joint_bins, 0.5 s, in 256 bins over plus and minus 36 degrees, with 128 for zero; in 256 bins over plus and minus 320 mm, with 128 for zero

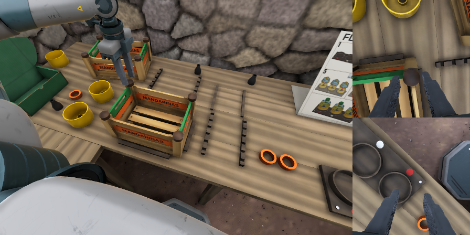R joints 97 84 -75 131 -75 106 9, 384 -440 218, 0 0 -100, -65 76 0, 46. L joints 108 70 -102 118 -82 92 -37, 495 406 162, 0 0 -100, 99 10 0, 42. Torso joints 683. Base. Head 24 53. Camera 121 29 560, 54 24 -80, 40 -92 0

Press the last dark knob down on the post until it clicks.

128 128 128 128 128 128 128 91 121 129 126 130 122 122 128 84 128 128 128 128 128 128
